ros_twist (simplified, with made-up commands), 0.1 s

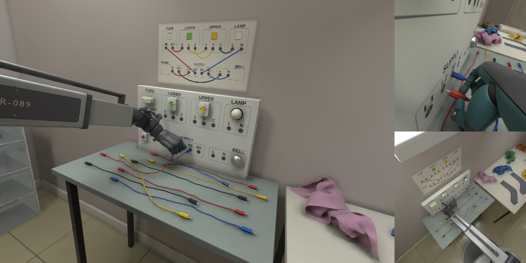R 761 153 842, 44 7 -90, 32 -94 9, 0, tips 17 38 104, 19 61 104, 7 32 73, -8 30 66, -17 31 59. Base. Camera 239 -446 1191, 70 65 -29, 70 -71 8

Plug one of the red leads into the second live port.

twist: {linear: {x: 0.012, y: 0.002, z: 0.001}, angular: {x: 0.00, y: 0.00, z: 0.00}}
gripper: {position: 0.000}
thumb: {thumb_x: 0.000, thumb_y: 0.000, thumb_z: 0.000}
index: {index_x: 0.000, index_y: 0.000, index_z: 0.000}
middle: {middle_x: 0.000, middle_y: 0.000, middle_z: 0.000}
ring: {ring_x: 0.000, ring_y: 0.000, ring_z: 0.000}
little: {little_x: 0.000, little_y: 0.000, little_z: 0.000}
cmd_vel: {linear: {x: 0.000, y: 0.000}, angular: {z: 0.00}}
